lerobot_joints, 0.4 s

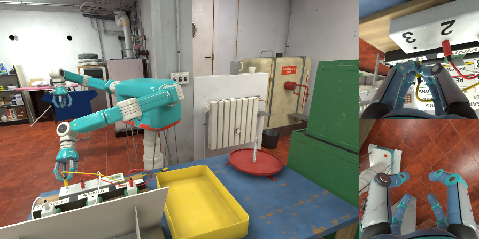R joints 57 93 -33 111 105 -104 158, 378 -435 287, 0 0 -100, -54 -84 0, 48, tips 0 -31 123, 31 0 123, 0 30 123, -30 0 123. L joints 88 22 -92 56 62 -84 59, 641 190 107, 37 49 -79, -92 8 -39, 3, tips 0 1 120, 6 0 123, 0 -16 121, -14 0 120. Torso joints 422. Base. Camera 877 995 569, -74 -61 -30, -63 78 -3
{"right_j1.pos": 56.5, "right_j2.pos": 93.3, "right_j3.pos": -33.4, "right_j4.pos": 110.6, "right_j5.pos": 105.0, "right_j6.pos": -103.9, "right_j7.pos": 158.4, "right_grip.pos": 38, "right_thumb_x.pos": 0.0, "right_thumb_y.pos": -30.8, "right_thumb_z.pos": 123.3, "right_index_x.pos": 30.5, "right_index_y.pos": 0.0, "right_index_z.pos": 123.1, "right_middle_x.pos": 0.0, "right_middle_y.pos": 30.5, "right_middle_z.pos": 123.2, "right_ring_x.pos": -30.3, "right_ring_y.pos": 0.0, "right_ring_z.pos": 123.5, "left_j1.pos": 88.3, "left_j2.pos": 21.9, "left_j3.pos": -92.3, "left_j4.pos": 55.9, "left_j5.pos": 62.3, "left_j6.pos": -83.9, "left_j7.pos": 59.1, "left_grip.pos": 2, "left_thumb_x.pos": 0.0, "left_thumb_y.pos": 0.7, "left_thumb_z.pos": 119.9, "left_index_x.pos": 6.2, "left_index_y.pos": 0.0, "left_index_z.pos": 122.5, "left_middle_x.pos": 0.0, "left_middle_y.pos": -15.7, "left_middle_z.pos": 120.9, "left_ring_x.pos": -13.7, "left_ring_y.pos": 0.0, "left_ring_z.pos": 120.2, "t1.pos": 421.8, "forward.pos": 0.0, "left.pos": 0.0, "turn_left.pos": 0.0}

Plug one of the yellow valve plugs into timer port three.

{"right_j1.pos": 56.1, "right_j2.pos": 93.4, "right_j3.pos": -33.5, "right_j4.pos": 110.8, "right_j5.pos": 104.8, "right_j6.pos": -103.4, "right_j7.pos": 158.3, "right_grip.pos": 38, "right_thumb_x.pos": 0.0, "right_thumb_y.pos": -30.0, "right_thumb_z.pos": 123.1, "right_index_x.pos": 29.8, "right_index_y.pos": 0.0, "right_index_z.pos": 123.1, "right_middle_x.pos": 0.0, "right_middle_y.pos": 30.9, "right_middle_z.pos": 123.3, "right_ring_x.pos": -30.5, "right_ring_y.pos": 0.0, "right_ring_z.pos": 123.5, "left_j1.pos": 87.3, "left_j2.pos": 20.4, "left_j3.pos": -94.1, "left_j4.pos": 53.4, "left_j5.pos": 63.3, "left_j6.pos": -80.7, "left_j7.pos": 57.7, "left_grip.pos": 0, "left_thumb_x.pos": 0.0, "left_thumb_y.pos": -18.3, "left_thumb_z.pos": 104.8, "left_index_x.pos": -26.0, "left_index_y.pos": 0.0, "left_index_z.pos": 92.4, "left_middle_x.pos": 0.0, "left_middle_y.pos": 12.4, "left_middle_z.pos": 99.9, "left_ring_x.pos": 12.3, "left_ring_y.pos": 0.0, "left_ring_z.pos": 100.2, "t1.pos": 424.3, "forward.pos": 0.0, "left.pos": 0.0, "turn_left.pos": 0.0}
